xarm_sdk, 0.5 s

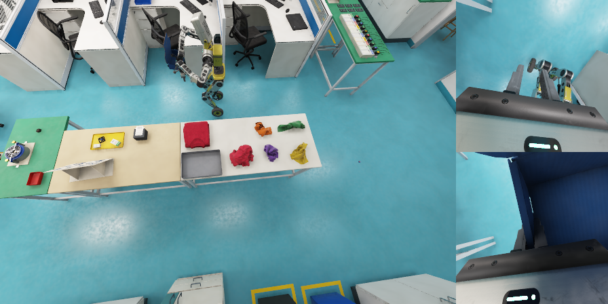R 454 115 166, 50 -2 -86, -4 -100 0, 9. L 324 330 203, 0 0 -100, 18 -98 0, 32. Base. Camera -97 1781 1682, -4 -34 -94, -100 3 4
right.set_servo_cartesian([454.2, 114.7, 166.3, -179.8, -30.2, -2.1])
right.set_gripper_position(72)
left.set_servo_cartesian([324.2, 330.4, 203.4, -180.0, -0.1, 10.2])
left.set_gripper_position(249)
base.move(0.0, 0.0, 0.0)

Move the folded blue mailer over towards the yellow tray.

right.set_servo_cartesian([454.4, 114.6, 166.4, -180.0, -30.2, -2.0])
right.set_gripper_position(53)
left.set_servo_cartesian([324.5, 330.3, 203.3, -179.9, 0.0, 10.1])
base.move(144.9, 3.2, 2.9)
